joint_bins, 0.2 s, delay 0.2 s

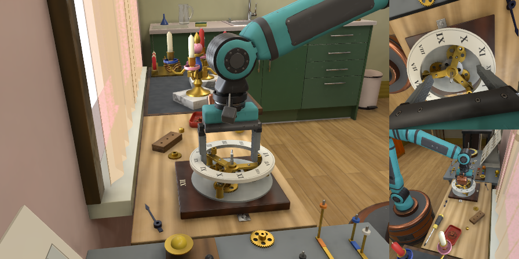R joints -24 7 105 0 68 93, 644 265 76, 0 0 -100, 93 36 0, 103. Camera 548 897 417, 24 -89 -39, -97 -25 -3

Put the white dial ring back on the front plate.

128 129 130 128 125 128 255
